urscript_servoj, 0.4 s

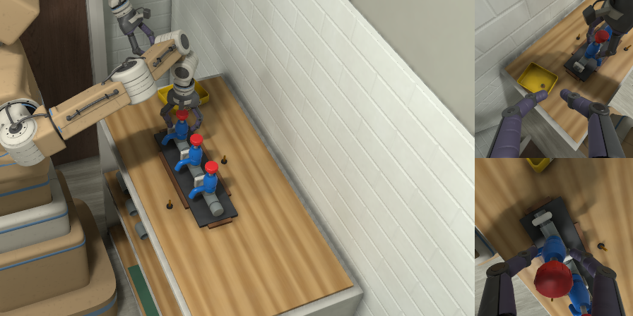R joints 111 -3 -117 52 -78 31 174, 496 -128 118, 0 0 -100, 87 -49 0, 51, tips 0 -34 146, 0 34 147. L joints 129 29 -113 110 -46 5 -138, 476 97 226, 40 -41 -82, -71 -71 1, 19, tips 0 18 146, 0 -18 146. Torso joints 391. Base. Camera -39 -1395 1512, 34 58 -74, 91 -41 10
servoj([1.9317, -0.0534, -2.0489, 0.9159, -1.3589, 0.5380, 3.0426]) # right
rq_move(151) # right
set_thumb([0.000, -0.034, 0.146]) # right
set_index([0.000, 0.034, 0.147]) # right
servoj([2.2445, 0.5081, -1.9743, 1.9281, -0.7965, 0.0820, -2.4090]) # left
rq_move(216) # left
set_thumb([0.000, 0.018, 0.146]) # left
set_index([0.000, -0.018, 0.146]) # left
set_torso([0.391])
set_base([0.000, 0.000, 0.0000])

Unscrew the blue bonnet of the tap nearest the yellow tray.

servoj([1.9241, -0.0523, -2.0427, 0.9139, -1.3590, 0.5272, 3.0413]) # right
rq_move(166) # right
set_thumb([0.000, -0.028, 0.146]) # right
set_index([0.000, 0.028, 0.147]) # right
set_index([0.000, -0.017, 0.146]) # left
